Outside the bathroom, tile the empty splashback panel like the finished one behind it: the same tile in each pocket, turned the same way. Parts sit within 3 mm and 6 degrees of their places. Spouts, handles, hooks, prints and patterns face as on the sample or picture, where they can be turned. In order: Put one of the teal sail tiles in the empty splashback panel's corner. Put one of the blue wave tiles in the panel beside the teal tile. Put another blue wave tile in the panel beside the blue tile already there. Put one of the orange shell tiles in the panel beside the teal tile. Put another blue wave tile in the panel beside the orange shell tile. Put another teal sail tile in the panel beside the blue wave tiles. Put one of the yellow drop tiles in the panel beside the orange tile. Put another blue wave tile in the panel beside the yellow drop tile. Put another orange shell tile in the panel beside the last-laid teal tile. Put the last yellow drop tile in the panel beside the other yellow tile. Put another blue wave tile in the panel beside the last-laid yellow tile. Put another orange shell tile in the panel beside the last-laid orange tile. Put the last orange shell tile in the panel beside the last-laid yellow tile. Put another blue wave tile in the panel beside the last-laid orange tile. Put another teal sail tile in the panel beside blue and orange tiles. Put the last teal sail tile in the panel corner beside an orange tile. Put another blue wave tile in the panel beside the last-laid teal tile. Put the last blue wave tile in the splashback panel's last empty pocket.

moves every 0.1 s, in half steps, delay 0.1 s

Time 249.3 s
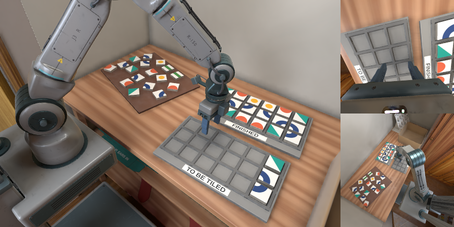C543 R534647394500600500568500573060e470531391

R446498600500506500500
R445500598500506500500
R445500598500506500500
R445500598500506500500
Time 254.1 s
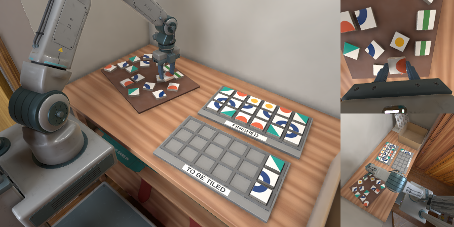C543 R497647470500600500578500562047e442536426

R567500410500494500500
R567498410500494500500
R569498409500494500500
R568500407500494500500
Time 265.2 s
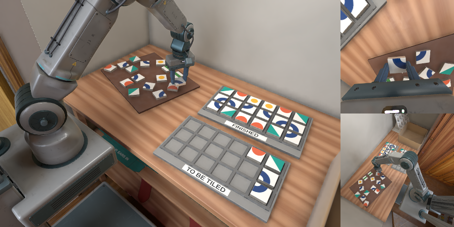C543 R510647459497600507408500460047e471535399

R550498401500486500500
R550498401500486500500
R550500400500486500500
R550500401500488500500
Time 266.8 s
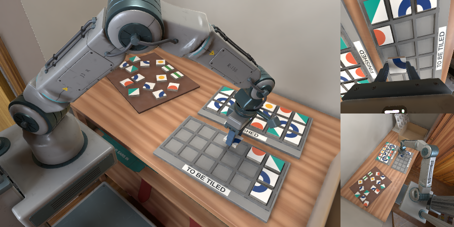C543 R554647375495600505432500426047e486542352

R539512426500488500500
R528516447500488500500
R517516467500490500500
R507512486
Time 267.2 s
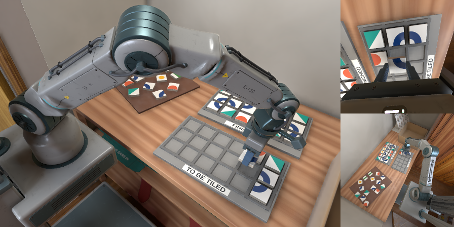C543 R563649359494600505440500420047e490549345

hold
hold
hold
hold
R498518501
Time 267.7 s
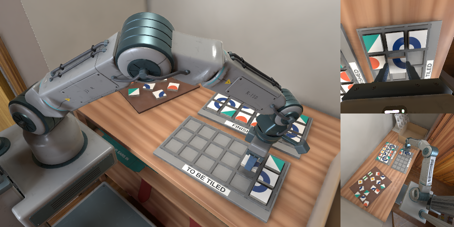C543 R564651357494600504441500419047e491551344

R496534502
R496538502
R500524500
R500514500
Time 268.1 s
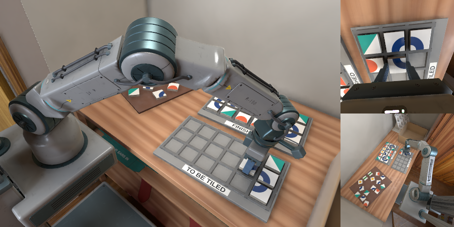C543 R563657358494600504441500419047e492554344

R500506500500500500510
R498504501500500500504
R500500500
R500484500
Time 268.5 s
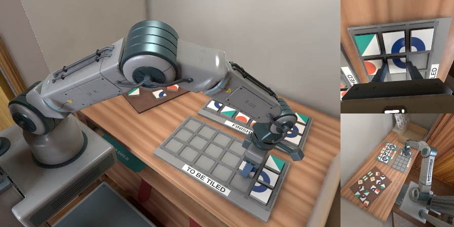C543 R563658357494600504441500419051e493554344

R498470505
R487458521500502500500
R474454541499504498500e476460514
R458464567499504498500
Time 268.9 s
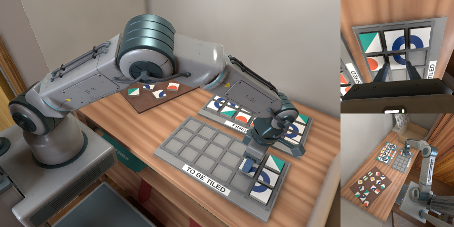C543 R562653359494600504441500419051e491551344

R446478585498504501509
R440490596498504501500
R440496596500504500500
R439498592500504500500
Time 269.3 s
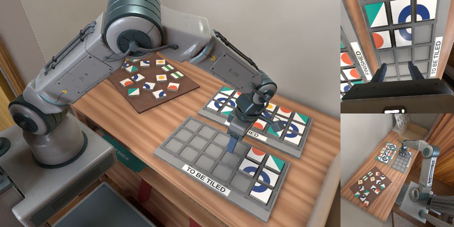C543 R552648376495600503438500421060e485541352

R439498594500504500500
R440498596499506498500
R439498594
R439498592500504500500
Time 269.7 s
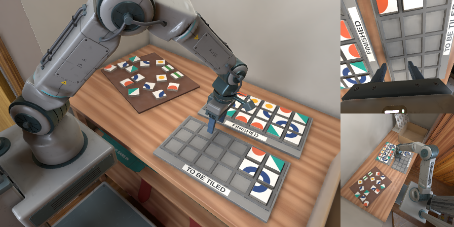C543 R539647395496600503436500423060e480535362

R441498593500504500500
R442500595500504500500
R440500596500504500500
R439500594500506500500
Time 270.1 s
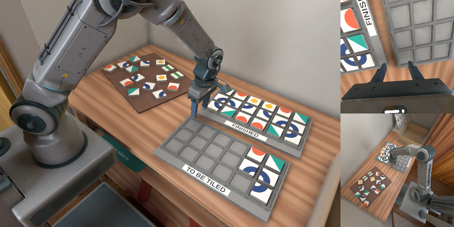C543 R526647415497600503434500425060e476531372

R439498594499506498500
R439498594
R439498594500504500500
R441500593500504500500
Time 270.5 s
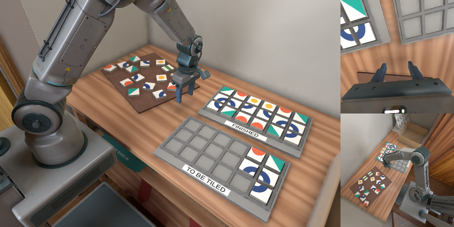C543 R513647435497600503431500428060e472530384

R441500593497504499500
R439498594497504499500
R440498596500504500500
R441500593500504500500
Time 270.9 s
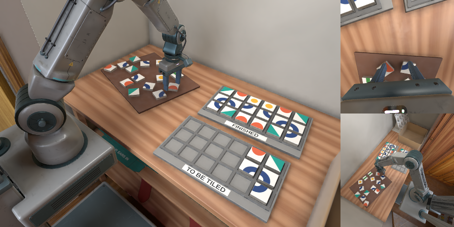C543 R500647455498600502429500430060e468531397

R441500593500504500500
R439500594499506498500
R439500594
R440498596499504498500
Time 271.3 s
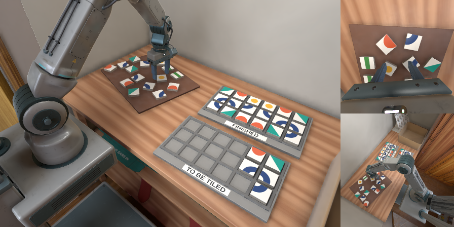C543 R485647477498600501426500433060e462536412

R442500595500504500500
R441500593500504500500
R441500593502504499500
R439498594501504497500
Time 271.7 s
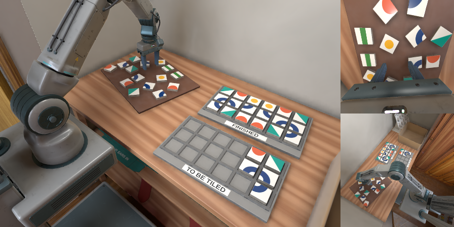C543 R473647497499600501424499435060e457543425

R439500594499504498500
R439502594499506498500
R440504592
R445506583500504500500
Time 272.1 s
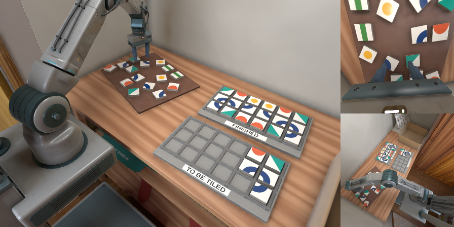C543 R461647515500600500422500438060e451551436

R455512570500504500500
R469516550500504500500
R480518530
R493512514502502499500
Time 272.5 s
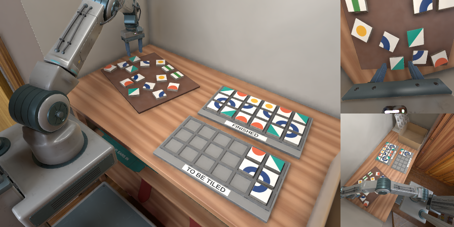C543 R451649529500600500420499440060e444563446

R500504504
hold
hold
R500520500
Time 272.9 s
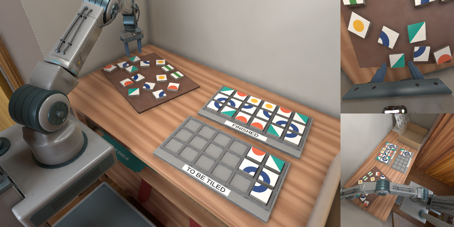C543 R450650531500600500420500441060e443565448

R501540497500498500500
R501542497
R500526500
R500512500
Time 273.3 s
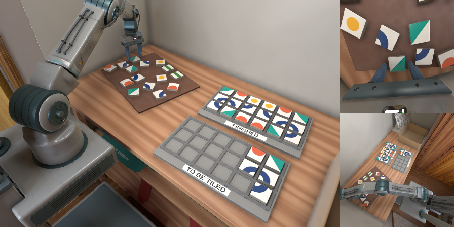C543 R451657531500600500420500440060e444568449

R500506500
hold
hold
R500500500500500500460
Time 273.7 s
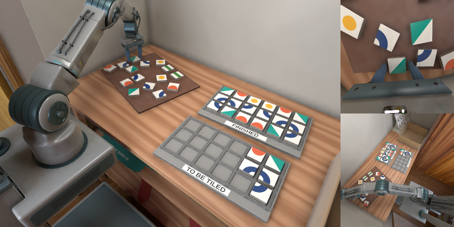C543 R451658531500600500420500440060e444568449

R500500500500500500460
R500500500500500500460
R500500500500500500490
R500498500500500500490
R500484500500500500490
